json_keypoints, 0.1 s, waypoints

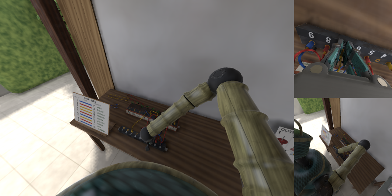R 476 153 59, 28 0 -96, 1 100 0, 12. Base. Head 23 42. Camera 128 32 859, 69 29 -67, 39 -92 0
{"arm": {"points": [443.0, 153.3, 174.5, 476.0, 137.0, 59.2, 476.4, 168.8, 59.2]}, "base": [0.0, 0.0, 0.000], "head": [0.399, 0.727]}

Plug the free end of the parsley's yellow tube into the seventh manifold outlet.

{"arm": {"points": [443.3, 153.9, 176.4, 475.7, 131.8, 60.8, 476.1, 175.8, 60.9]}, "base": [0.3, 0.0, -0.001], "head": [0.392, 0.727]}
